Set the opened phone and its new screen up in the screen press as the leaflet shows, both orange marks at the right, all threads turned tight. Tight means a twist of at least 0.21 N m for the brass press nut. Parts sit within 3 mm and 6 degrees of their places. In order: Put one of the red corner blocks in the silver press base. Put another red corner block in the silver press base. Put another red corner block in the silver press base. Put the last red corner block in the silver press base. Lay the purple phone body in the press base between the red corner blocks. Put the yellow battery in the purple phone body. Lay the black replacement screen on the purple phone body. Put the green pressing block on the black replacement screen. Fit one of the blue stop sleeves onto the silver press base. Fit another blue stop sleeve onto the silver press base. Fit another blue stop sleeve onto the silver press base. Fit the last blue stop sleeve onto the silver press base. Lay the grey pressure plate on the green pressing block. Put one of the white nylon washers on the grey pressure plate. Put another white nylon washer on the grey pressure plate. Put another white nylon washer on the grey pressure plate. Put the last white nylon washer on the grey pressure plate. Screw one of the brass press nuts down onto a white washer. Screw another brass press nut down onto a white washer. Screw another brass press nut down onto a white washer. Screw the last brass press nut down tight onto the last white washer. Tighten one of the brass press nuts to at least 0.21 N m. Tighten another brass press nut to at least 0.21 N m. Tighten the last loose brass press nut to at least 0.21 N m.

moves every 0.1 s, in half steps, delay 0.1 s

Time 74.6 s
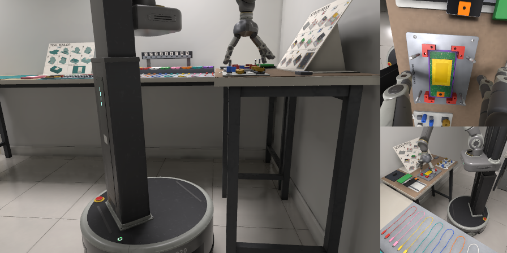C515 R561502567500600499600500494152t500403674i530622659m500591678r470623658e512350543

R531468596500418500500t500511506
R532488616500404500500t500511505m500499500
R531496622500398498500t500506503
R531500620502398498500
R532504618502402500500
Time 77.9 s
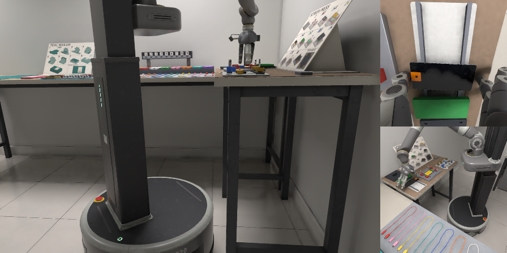C515 R575511618500600501512499599152t500408676i530623659m500589678r470625657e530375559

Rt500504500m500495500
Rt500504500m500494500
Rt500501501m500496502r500499501
Rt500504502i500495504m500491503r500496504
Rt500508503i500493506m500486504r500493506
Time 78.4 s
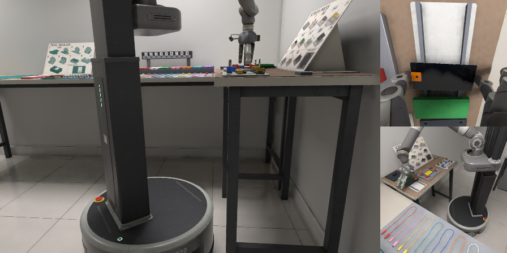C515 R575511618500600501512499599147t500413676i530624657m500583677r470625657e530375559

R500496500i500492506m500487503r500492507
R500478500t500509503i500492506m500487503r500490508
R498458496i500492506r500493505
R493440478i500492505r500494504
R487434451i500492505
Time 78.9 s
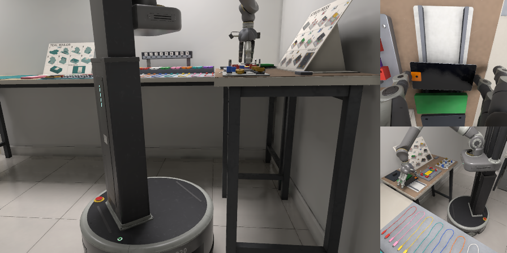C515 R575506618500600501512499599145t500413676i530614665m500582679r470612667e529372558

R480452419500498500500i500492505r500495503
R472478394i500492505r500494503
R468494382500498502500i500492505r500494503
R468498380i500491504r500495503
R468500380498498502500r500494503
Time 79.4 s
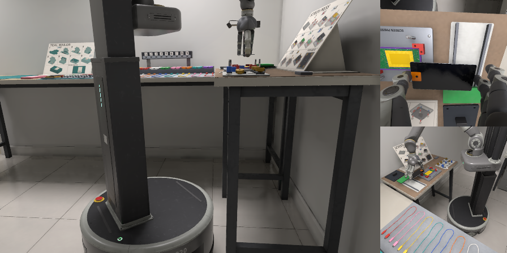C515 R568495594501600502511498599145t500413676i530601673m500582679r470603672e520356542

R468504384
R472518396
R477532415r500497501
R487540451
R495542484500498500500t500509502r500497501
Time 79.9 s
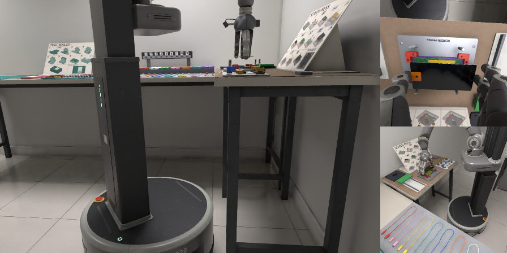C515 R560499565500600501510499600145t500413677i530595676m500582679r470597675e515350529

R500526500
R500508500
hold
hold
hold
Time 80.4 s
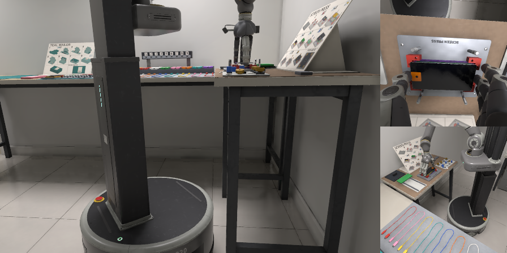C515 R560505562500600501509499600145t500414676i530595676m500582678r470594676e518352529

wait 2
R500502502
R502504502
R502506500
R500508500
R500510500
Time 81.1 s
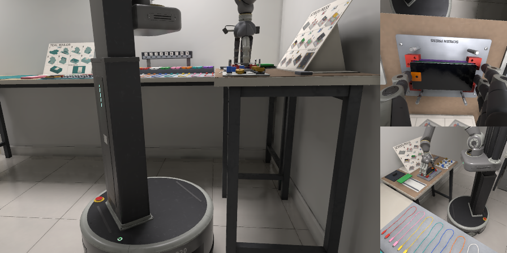C515 R560506563500600501509499600145t500414676i530595676m500582678r470594676e519353529

R500510500
R500506500
R500504500498500500500
R500502500
hold
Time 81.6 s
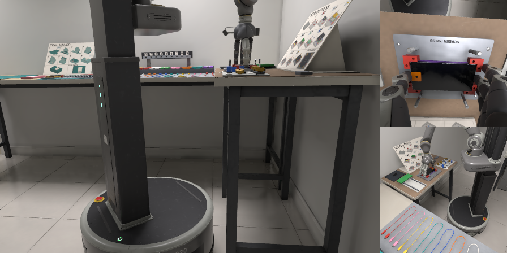C515 R560508563500600501509499600145t500413676i530595675m500582678r470595676e520354530

hold
Rt500504501m500494501
R500498500t500499500m500499500r500499500
R500496500t500499500m500502500r500499500
R500492500t500498500m500503500r500500501
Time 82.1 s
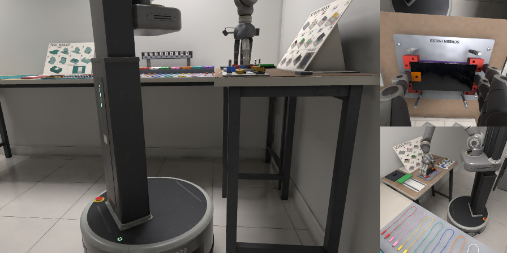C515 R560508563500600501509499600147t500413676i530595675m500582678r470595676e520354530

R502480504t500497501m500504501r500500501
R509468513i500508496m500506500r500508496
R528470538t500498500i500516492r500516491
R548476567t500499500i500522487r500517490e521518515
R563486586i500519488r500516489e535532526
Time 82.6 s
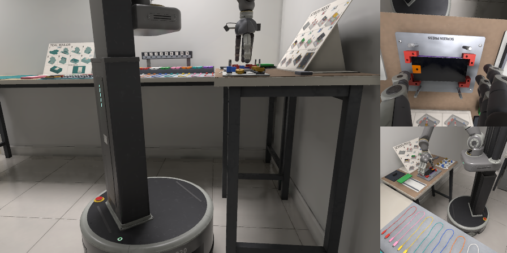C515 R563502567500600501509499600152t500408676i530603672m500590678r470603673e518352531

R567492590i500513490r500514489e538540538
R567494592500498500500i500507494r500511492e538544546
R569494594i500504496
R569496594r500503498
R567496592502498498500r500501499
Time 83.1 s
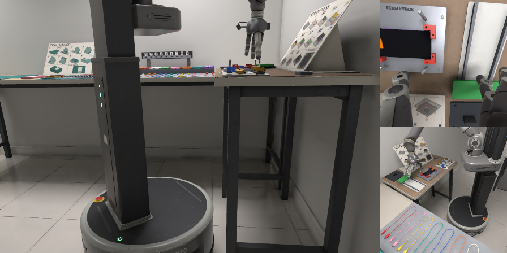C515 R581499592499600500508500600152t500407676i530623658m500590678r470624658e528364541

R563496588
R558500577
R541512552r500503497
R522520529
R509514511
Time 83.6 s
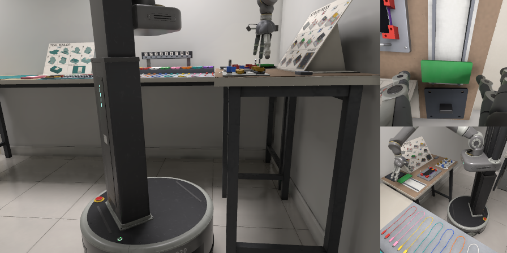C515 R597500613499600500507500600152t500408676i530624657m500590678r470622660e536380555

hold
hold
hold
hold
hold
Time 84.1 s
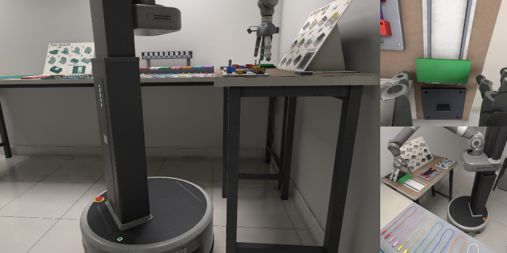C515 R598501615500600501507499600152t500407676i530624657m500590678r470622659e537382556

hold
R498516500
R498532500
R498538500500498500500
R500532500
R500518500
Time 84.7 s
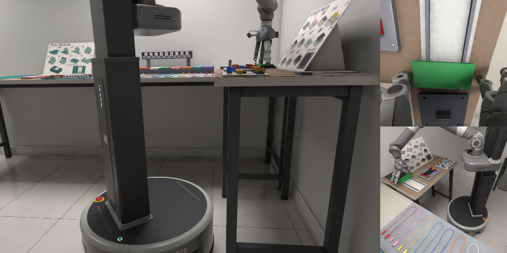C515 R598508615500600501506499600152t500407676i530624657m500590678r470622659e538384556

hold
R498500500
R498500500
Rt500504500m500496500r500503497
Rt500505500m500495500
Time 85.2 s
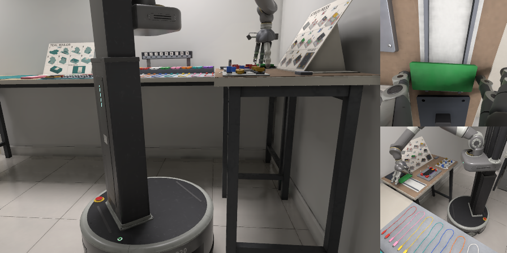C515 R598509615500600501506499600152t500408676i530624657m500590678r470622659e539386557

Rm500495500
Rt500504500m500496500r500503497
Rt500504500m500496500
Rt500501500m500497501
Rt500505502i500497503m500489503r500501499
Rt500510504i500494505m500481505r500497502
R500496500t500512504i500492506m500480505r500493505
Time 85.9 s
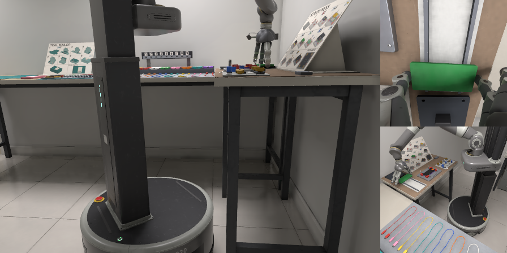C515 R598509615500600501506499600146t500413676i530623658m500583679r470620661e539386557

R500480500t500514504i500492506m500480504r500493505
R498462498i500492506m500481503r500496503
R489440485i500492505r500499500
R478432467t500513503i500492505r500501499
R459448440i500492505r500501499
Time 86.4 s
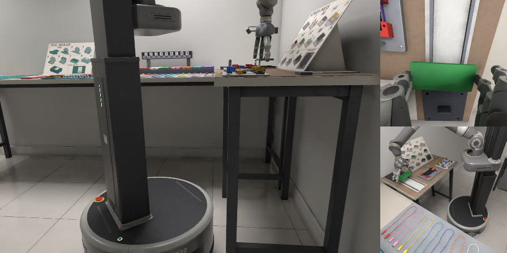C515 R596500613500600501506499600145t500414677i530610667m500582679r470606672e536380555

R440474419500502502500i500493504m500480504
R433490408i500493504
R431496406i500493504
R431500406
R431500406i500494503
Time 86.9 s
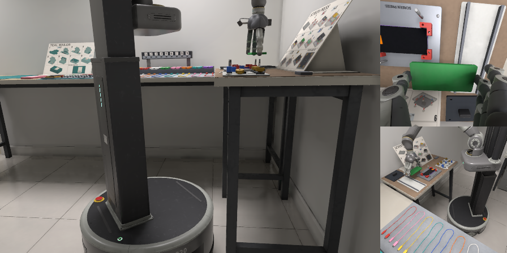C515 R580494589500600502507498600145t500414676i530600674m500582679r470603673e526361540

R431500406500502502500
R433504408
R442518421498502502500e474478465
R455532437
R476540467
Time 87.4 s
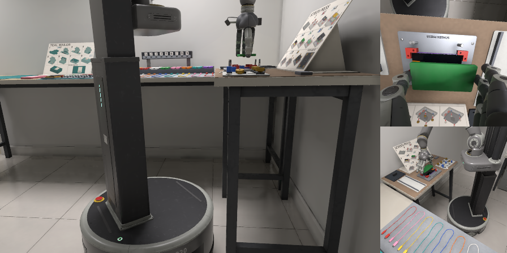C515 R562497565500600502508498600145t500414676i530595676m500582679r470603673e515350528

R491540489
R498524500
R500506500
hold
hold
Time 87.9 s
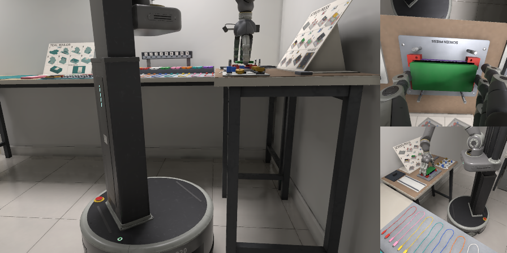C515 R560504563500600501509499600145t500414676i530595676m500582679r470603673e518352528

hold
hold
hold
R500502500500500498500
R500504502
R500506502500500498500
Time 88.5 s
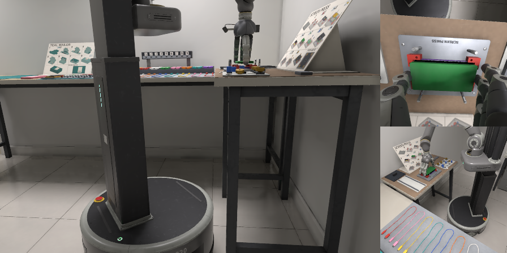C515 R560504563500600501508499600145t500414676i530595676m500582679r470603673e518352528

R500506500
R498508500
R498508500
R500508500
R500506500
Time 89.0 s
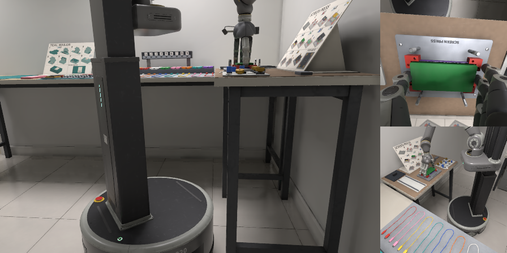C515 R560506563501600501508499600145t500414676i530595676m500582679r470603673e519353529

R500504500
R500500500
hold
hold
R500498500
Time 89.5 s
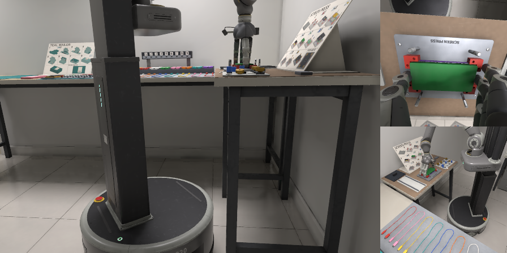C515 R560507563501600501508499600145t500414676i530596676m500582679r470603673e519353530

hold
hold
R500498500t500511503m500483504
Rt500504502m500493502r500502499
R500496500t500499500i500499500m500501500r500501500
R500494500t500498500i500501500m500502500
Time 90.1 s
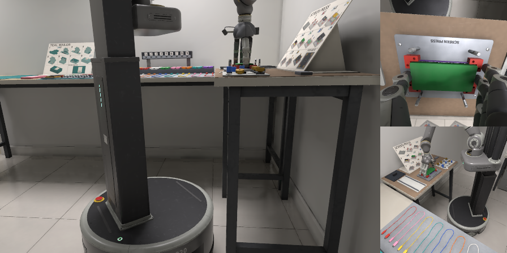C515 R560507563501600501508499600145t500414676i530596676m500582679r470603674e519353530

R500484500t500497500i500501500m500503500
R500476500t500497500m500504500r500499501
R500472500t500497500i500511494m500505500r500509494
R500474498t500498500i500517490r500513491
R500484498t500498500i500516490m500502500r500515489
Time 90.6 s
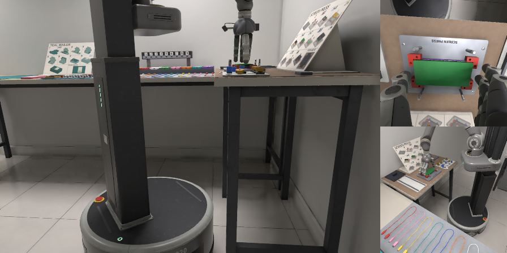C515 R560502563501600501508499600152t500409676i530598675m500588678r470604672e516350528

Ri500515490r500513490
Ri500511492r500509492
Ri500509493r500506495
Rt500505500i500506495m500496500
R498500492t500512500m500488500r500502498
